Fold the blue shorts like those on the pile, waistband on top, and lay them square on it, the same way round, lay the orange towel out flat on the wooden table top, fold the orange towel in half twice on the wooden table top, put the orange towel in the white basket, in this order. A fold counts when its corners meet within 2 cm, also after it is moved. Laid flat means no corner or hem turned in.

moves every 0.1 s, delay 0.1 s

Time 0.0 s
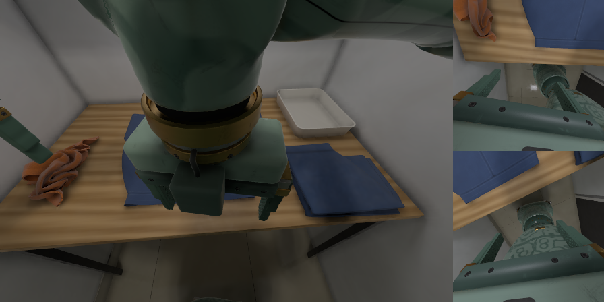C547 R498554274500600500599500489110e567507293 L417548292499600501599501489110e379492230 E507547

hold
R506500501
R514501502
R522502504 L501499499
R526502505
R529502505
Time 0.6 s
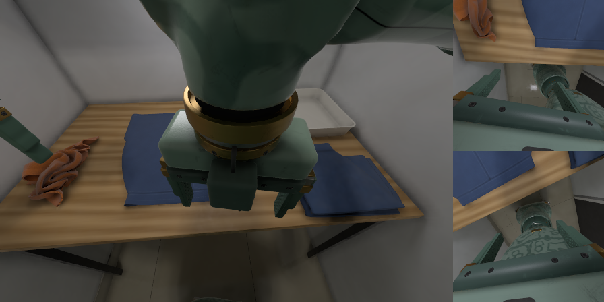C547 R505554276500600500599500489110e573508292 L417548292500600501599501489110e379492230 E507547

R532503506
R534503507
R536503507
R539504507
R540504508
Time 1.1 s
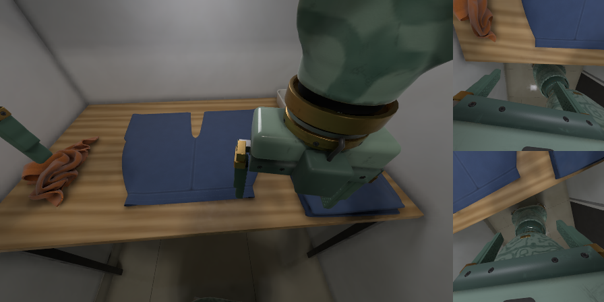C547 R523556280500600499599500489110e593510287 L417548292500600501599501489110e379492230 E507547

R541503509
R541503509
R541504508
R541503508
R541503508501500500500
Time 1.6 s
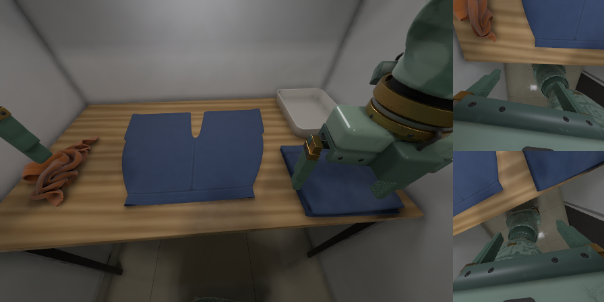C547 R546559285500600499599500489110e615515274 L417547292500600501599500489110e379492230 E507547

R541503509
R540503509
R539503508
R537503508
R535502508
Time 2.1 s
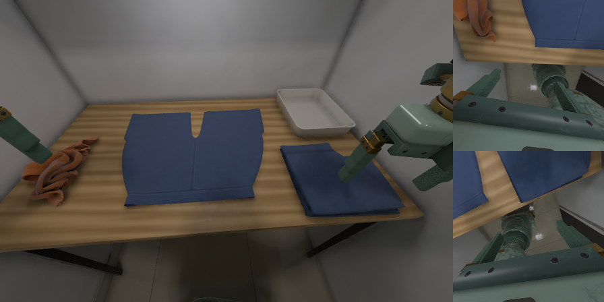C547 R568561289499600499599501489110e629520256 L417548292500600501599501489110e379492230 E507547

R532502507
R530502506
R526502506
R523502505
R515501503
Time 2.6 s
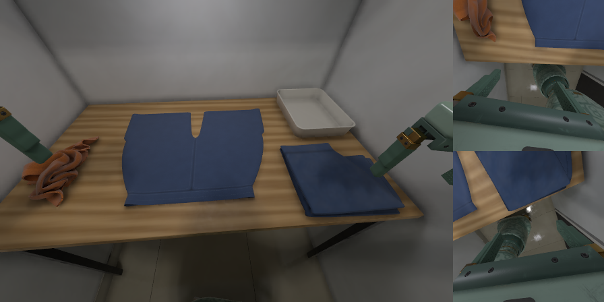C547 R584562293499600499599501489110e635524245 L417547292500600501599501489110e379492230 E507547

R507500502
hold
hold
hold
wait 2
R500499499
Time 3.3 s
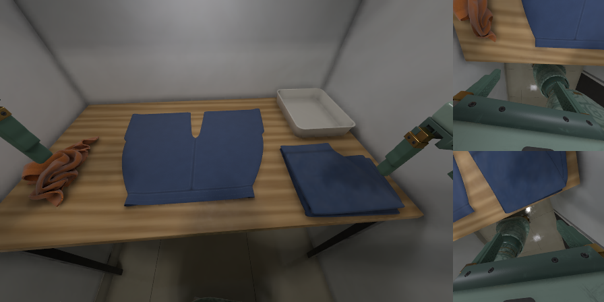C547 R587562294500600500599500489110e636524243 L417547292499600501599501489110e379492230 E507547

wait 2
R499499500 L499501500
R499500502501501500500 L498508500
R499501505501501499500 L497516500
R498501507501501499500 L497521500
R498501509502501499500 L496524500
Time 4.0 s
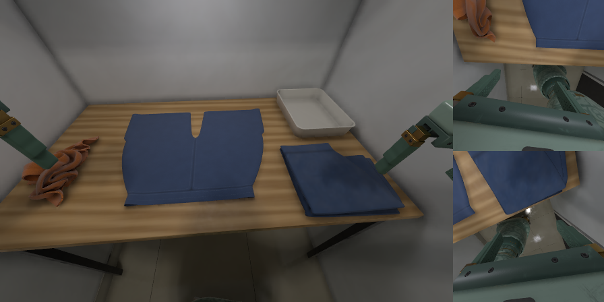C547 R586563295501600501599500488110e635524244 L416552292499600501599501489110e377494231 E507547

R498501509502502500500 L497526499
R498502509502502500500 L497527499e488520506
R498502510502502499500 L497528500
R497502512502502499500 L497530500
R497502512502502499500 L497530499
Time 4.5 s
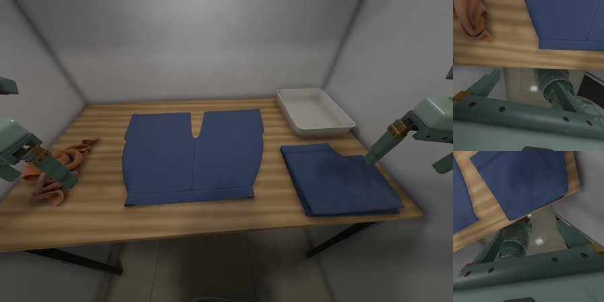C547 R585564301502600504599499485110e634524247 L414568293499600501599501490110e372504234 E507547

R498502512503502499500 L498530499
R498502513503503499500 L499529499e492519506
R497502514503503499500 L499527499
R496502515503502499500 L499523500
R497502515503503499500 L500520500
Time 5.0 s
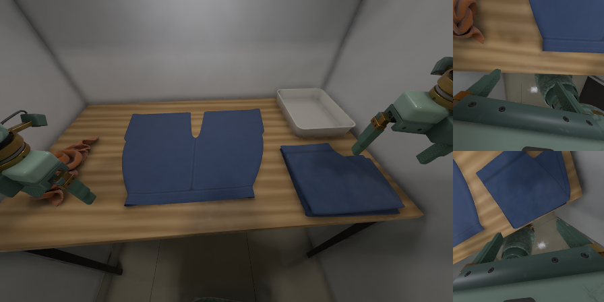C547 R584565307504600508598498481110e632523252 L413583292499600501599501490110e368513238 E507547

R497502515503503499500 L500514500
R497503515503503499500 L501510500500501499500
R497503516503503499500 L505506502500503500500
R497503516503503499500 L510503505501504500500
R497502515503502499500 L515502507500504500500
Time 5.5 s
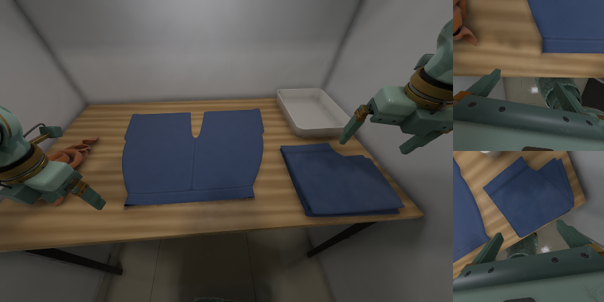C547 R582567317506599514597497474110e629523258 L414591293499600501599501487110e366518241 E507547

R497502513503502499500 L518502507e495556524
R497502513503503499500 L521502508500502500500e501588530
R497502514503503499500 L528502513501503500500e515588541
R497502515503503499500 L536501517501505500500e526560551
R497503516503503499500 L543500517500505501500
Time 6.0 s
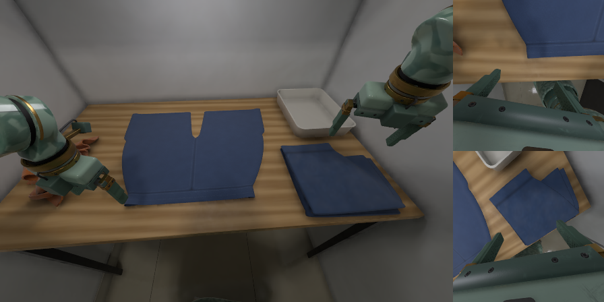C547 R580568325509598518595497469110e626524263 L427592299500600501598500481110e368551256 E507547

R497504517503503499460 L547500516500505501460e532515554
R497503519503503499460 L548500514501505500460e533502549
R496503518504503499460 L546500510501504500460e534499543
R496503517504503498475 L543500505500504499474e532497536
R497502517503503498500 L541500502500504499500e532496531
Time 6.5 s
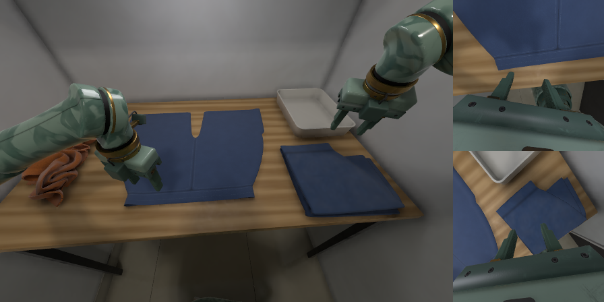C547 R578570334512597523593497464049e622524270 L450592307499600501596502473059e385560285 E507547

R496502518503503499500 L538500498500504499500
R496502518504504499500 L536500495500505499500
R496503517504504499500 L535500494500505499500
R496503517504503499500 L535499494499504499500e533503518
R497503517504503499500 L535499494499504499500
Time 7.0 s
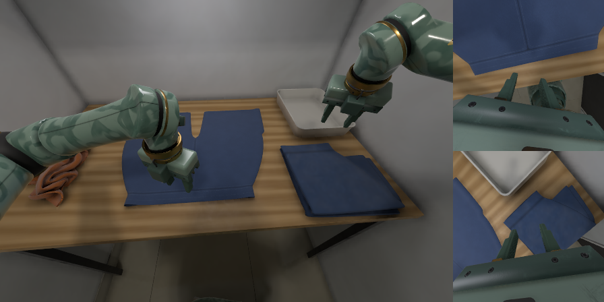C547 R576572345517595528590497457045e616525276 L473593306499600501593501464045e402558299 E507547

R496502517503503499500 L535499494500505499500
R496502517503503499500 L534499493500505499500
R497502516504503498500 L533499493500504499500e534502510
R497502516504503498500 L533499492500504499500e534503508
R497502516503503499500 L532499491500504499500e534501506
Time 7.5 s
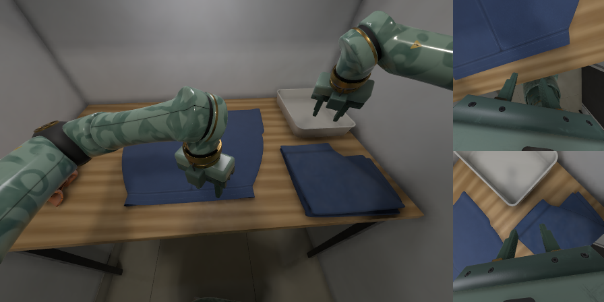C547 R574574354521592532588497452045e610526281 L492592303500600500590500456045e421558307 E507547

R497502515503503499500 L531499491500504500500e532499505
R496502514503502499500 L530499491500504500500e532500503
R497502514503502499500 L529498490500504499500e531500502
R497502513503503499500 L528498490500504499500e529500501
R497502513503503499500 L527498489500503499500e528499499
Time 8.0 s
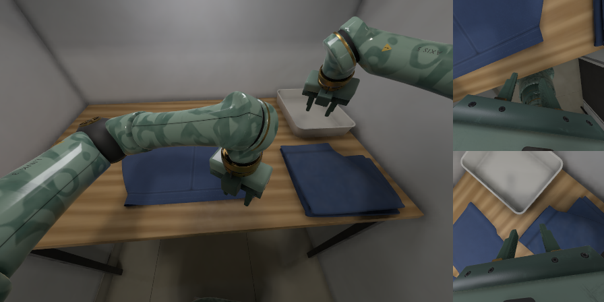C547 R572576363524590536585498447045e604527286 L509592298500600500586500450045e439558310 E507547

R498501512503502499500 L526498489500503499500e527499498
R497501511502502499500 L524498488500503500500e526500497
R497502511502502499500 L523499488500503500500
R497501510502502499500 L522498489500503499500
R498501509502502499500 L520498489500503499500
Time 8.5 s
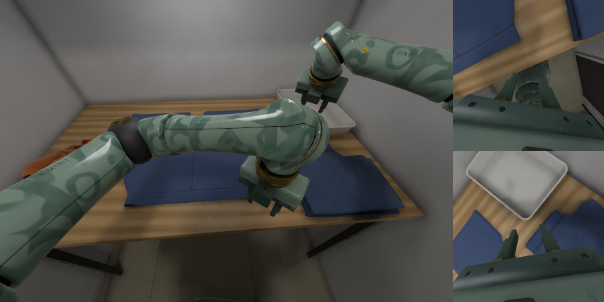C547 R570577370528588538582499443045e599529290 L523591292500600500583500445045e454557309 E507547

R498501509502501500500 L518498489
R499501508502501500500 L517499489500502500500
R499500507502501499500 L515499490500502500500e517502494
R499500506502501499500 L512498492500502499500
L507498495
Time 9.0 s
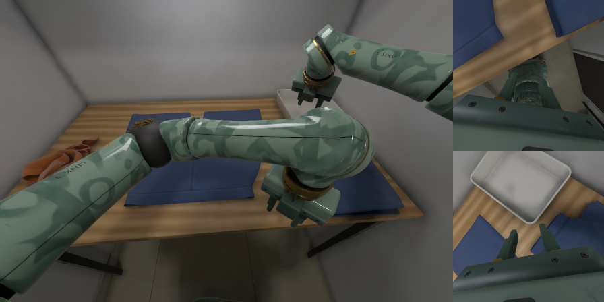C547 R570578374530587540581500441045e594530292 L532591287500600500581500441045e465556307 E507547

hold
hold
hold
R499499500 B501501502
B502502507
B505504514
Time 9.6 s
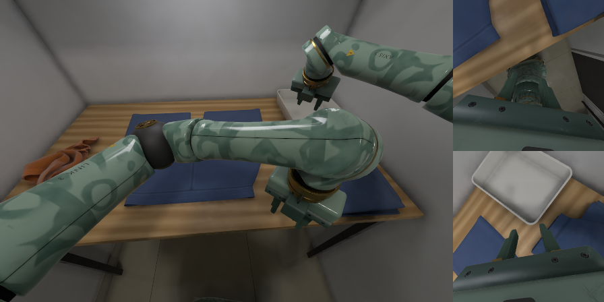C547 R569578375530586541581500441045e593530292 L533591287500600500581499441045e467557306 E507547

B508507522
B510510529
L499500500 B512512535
R499499499 B514514541
B516516547
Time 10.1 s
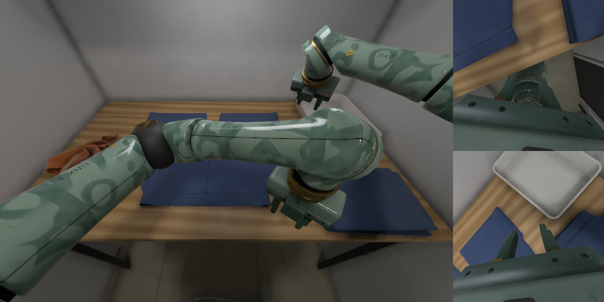C547 R569578375530586541581500441045e591530294 L533591287500600500581499441045e465557306 E507547

B517518552
B518519554
B519520557
B520521559
B520521560
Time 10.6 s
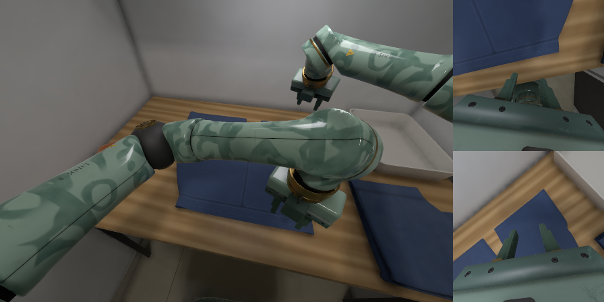C547 R569578375530586541581500441045e590530296 L533591287500600500581499441045e464557307 E507547

B520521560
B520520559
B519519557
B518518553
B517517549
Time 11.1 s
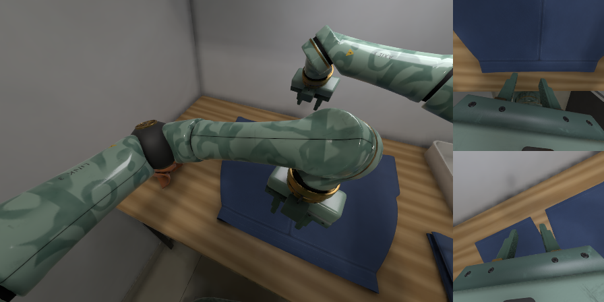C547 R569578375530586541581500441045e594530292 L534591286501600499581499441045e467557306 E507547

B515515544
B513513539
B511511532
B508509525
B506506518
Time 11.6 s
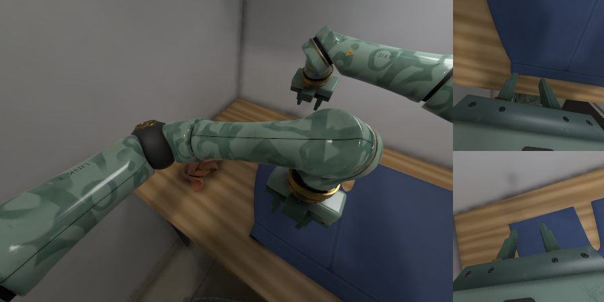C547 R569578375530586541581500441045e594530292 L534591286501600499581499441045e467557306 E507547

B504504511
hold
hold
hold
hold
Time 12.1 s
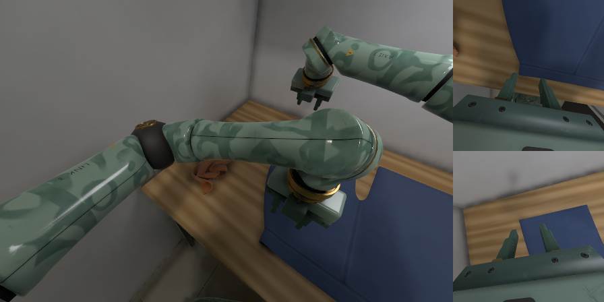C547 R569578375530586541581500441045e594530292 L534591287501600499581499441045e467557306 E507547

hold
R500503501 L500502499
R501508503 L500505498
R500512505 L500508498
R500513506 L500510498
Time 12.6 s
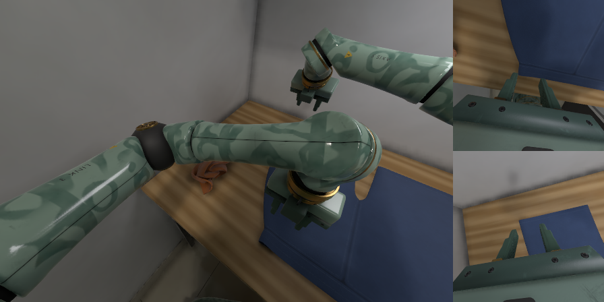C547 R569580376530586541581500441045e593531293 L534592286500600500581499441045e467558306 E507547

R501515506 L500511497
R501517506 L500512497
R500518506 L500513497
R500519506 L500514497e500516494
R501521506500500500500 L501514498
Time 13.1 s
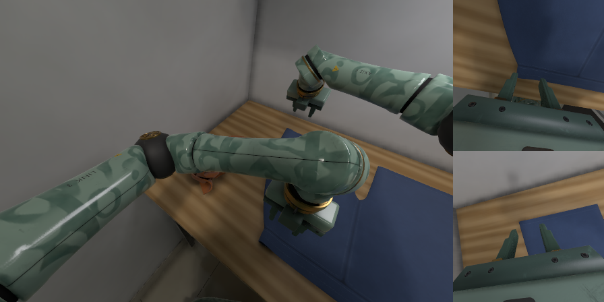C547 R570589379530586541581500441045e590536294 L534599285500600499581500441045e467563304 E507547

R501522505 L501515498
R500522505 L500515498
R500521504 L500515498
R500520502 L500514498
R500520501 L500514499e499515493
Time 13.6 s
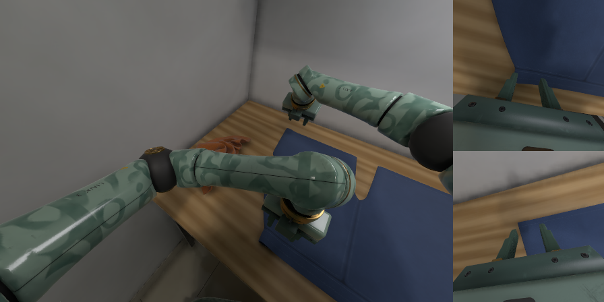C547 R570601382530587540581500441045e586544296 L534607284500600500581500441045e466571301 E507547

R500520501 L500513499e499516492
R500518501 L500512499
R500516500 L500511500
R500514499 L500510500
R500513499 L500508499
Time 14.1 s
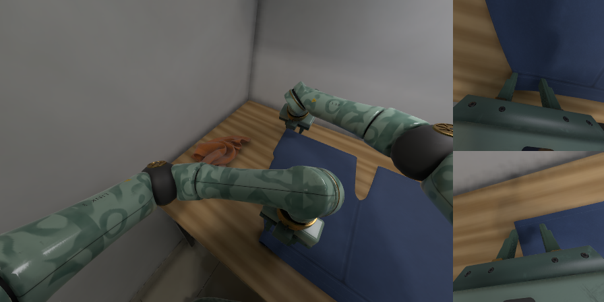C547 R570612383530586541581500441045e583550296 L534615284500600499581500441045e465578298 E507547

R500510499 L500507499
hold
R499501500
hold
hold
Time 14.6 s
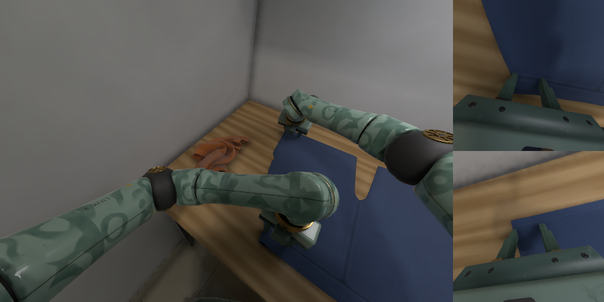C547 R570616383530586541581500441045e582552296 L534618284500600500581500441045e465580296 E507547

R500499499
hold
hold
L500499499
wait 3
R500502499 L500502499
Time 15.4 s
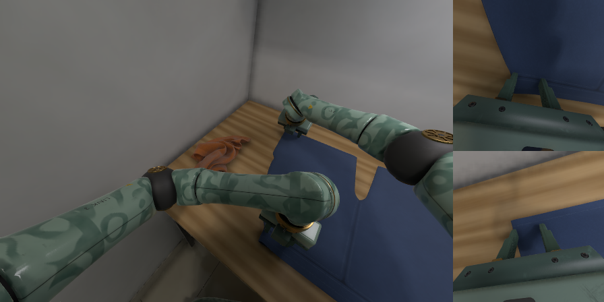C547 R570617383530586541581500441045e582552296 L534617284500600500581500441045e465580296 E507547

R500504500 L500504499
hold
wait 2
R500499499
hold
R500500499 L500501500
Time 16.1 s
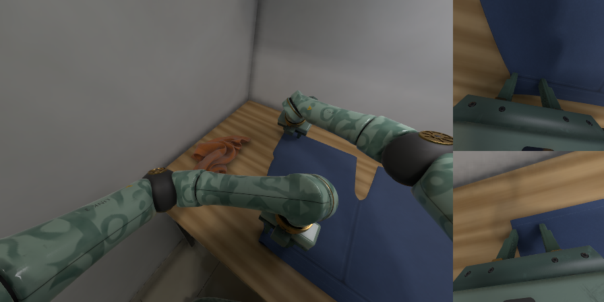C547 R570618383530586541581500441045e582553296 L534619284500600500581500441045e465581296 E507547

R500501500 L500502500
R500501500
hold
L500500499
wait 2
R500501499 L500501500
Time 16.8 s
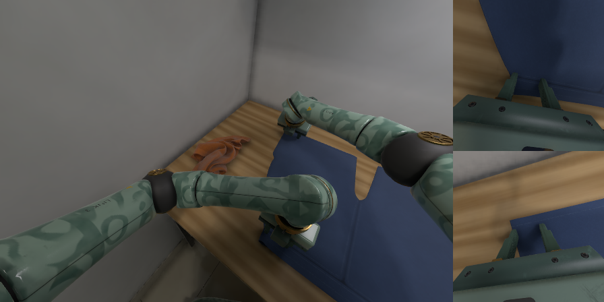C547 R570618383530586541581500441045e582553296 L534619284500600500581500441045e465582296 E507547

R500502499 L500502500
hold
hold
hold
R499501500 L500502499
R499502500 L500503499
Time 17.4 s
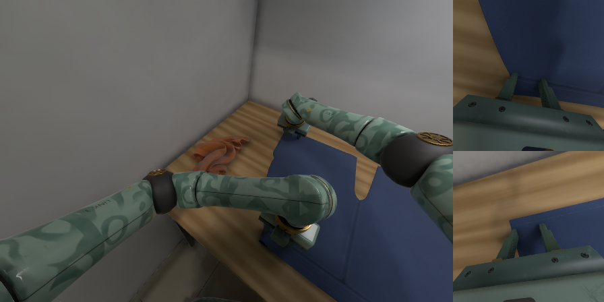C547 R570619383530586541581500441045e582554296 L534620284500600500581500441045e465582295 E507547

hold
hold
R500501500
R500502500
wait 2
R501502499500500501492 L500503499500500500493
R502502498500500501490 L501503498500500500490
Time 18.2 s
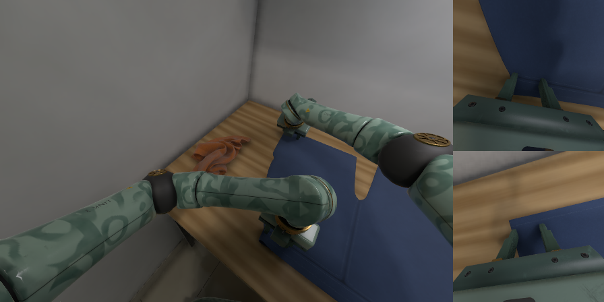C547 R570620383530586541581500441045e581554296 L534620284500600500581500441045e465582296 E507547

R503502498 L502503498
R503502498499500500492 L502503498500500500493
R503502498 L502503497
R502502498500500500496 L502502498500500500495
R503502498 L502502497
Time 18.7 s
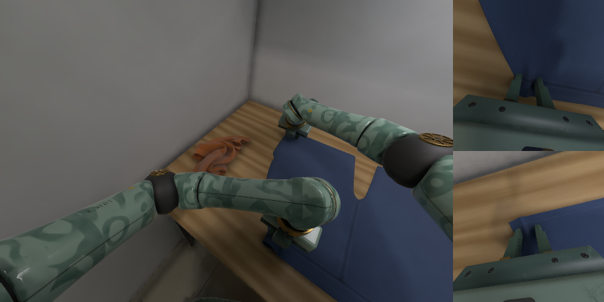C547 R571620382530587540581500441024e583554295 L535620283500600500581500441024e466582295 E507547

R503502498500501500494 L502503498500500500495
R504502498 L502503498e501506495
R503502499500500500495 L502502498499500500494
R503502498 L503502497
R503502498500500500496 L503503497500500500495
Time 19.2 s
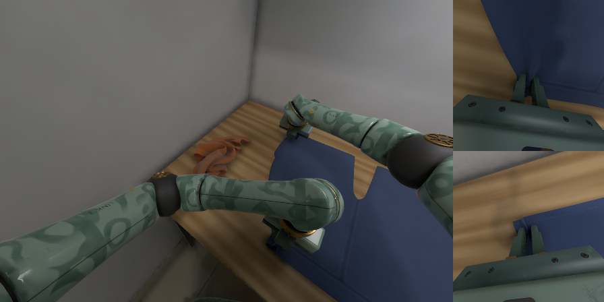C547 R572620381530586541581500441013e584554295 L536620283500600500581500441014e467582294 E507547

R504502498 L502502497
R504502498500500500496 L502502497500500500496
R504502498 L502503497
R504502498 L502502497499500500495
R504502498 L502502497499500500495
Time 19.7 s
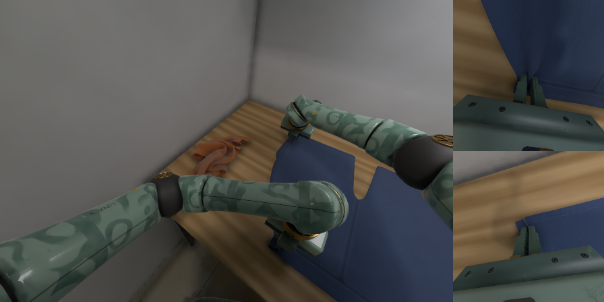C547 R573620381530586541581500441004e586554294 L537620282500600501581501441009e469582294 E507547

R504502498 L502502498
L502502498
hold
hold
hold
R502498499 L500501499
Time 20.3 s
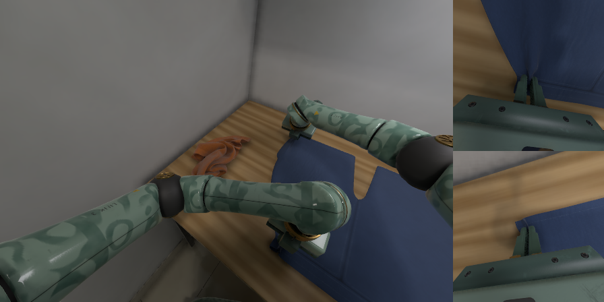C547 R574620380530586541581500441004e588554294 L538620281500600500581500441008e469582294 E507547

R502492498 L500499499
R503486498500500500495 L500498499
R502482498 L500496498
R502481498 L500494499
R503479497 L500494499
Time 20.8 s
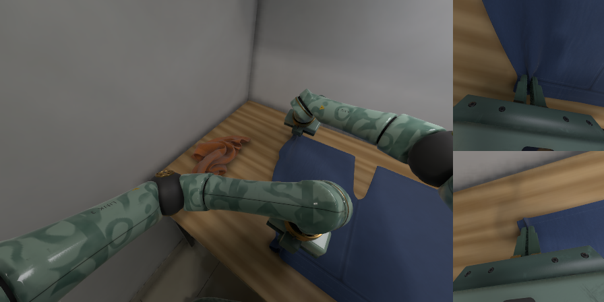C547 R575613379530586541581500441002e590550293 L538618281500600500581500441008e469581294 E507547

R504477496 L500494499
R504476495 L500493499
R506476494 L500492499
R508476493 L500492499
R511475492 L501492498
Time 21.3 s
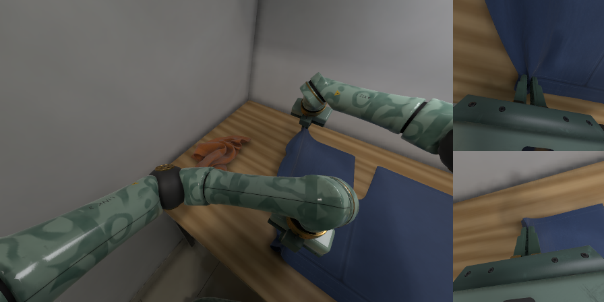C547 R577601377530586541581500441002e595543292 L538615281500600500581500441008e470578296 E507547

R512476491 L501492498
R513477489 L501492498
R514478489 L501492499e502497501
R514480488 L501493498
R515481488 L501493498
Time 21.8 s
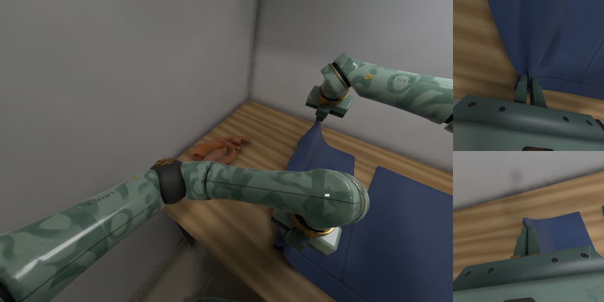C547 R585589372530586541581500441002e604535287 L539610280500600500581500441008e471574297 E507547

R516483488 L501493498
R516485488 L502493498
R515487488 L502493498
R514488489 L502494497
R513490489 L501495498
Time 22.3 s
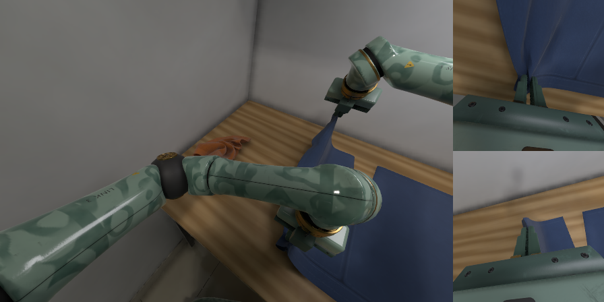C547 R593580365530586541581500441002e612530280 L540607280500600500581500441008e473571298 E507547

R512490490 L501495499
R510492492 L501495498
R508494493 L501496498
R504496496
hold
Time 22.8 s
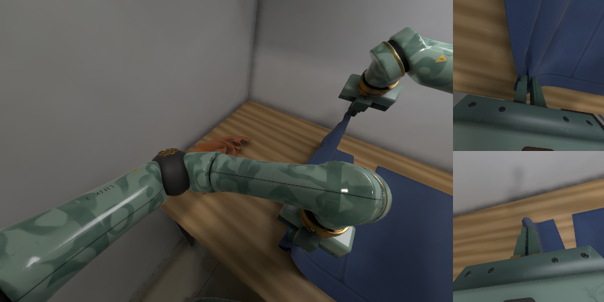C547 R599576361530586541581500441002e617528275 L541605279500600500581500441008e474569299 E507547

hold
hold
hold
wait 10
B499499500
B497495500
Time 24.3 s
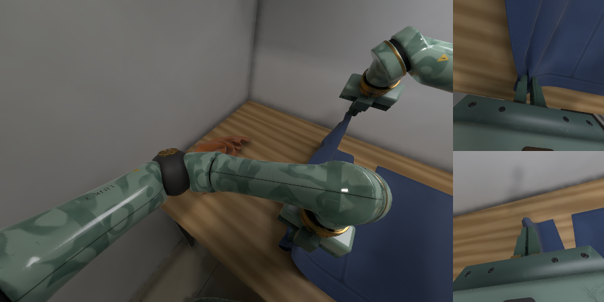C547 R599576361530586540581500441002e617528275 L541605279500600500581500441008e474569299 E507547

B494489500
B490482500
B486476500
B483471500
B481466500
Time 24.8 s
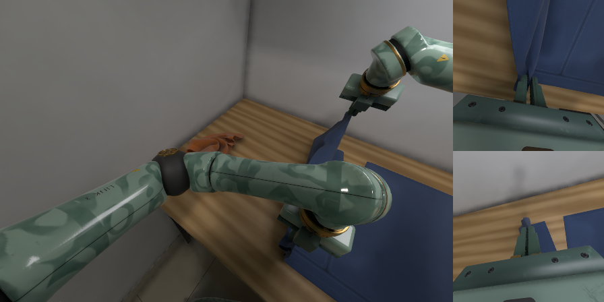C547 R599576361530586540581500441002e616528276 L541605279500600500581500441008e472569300 E507547

B479463501
B478461501
B477459500
B477459500
B476459500
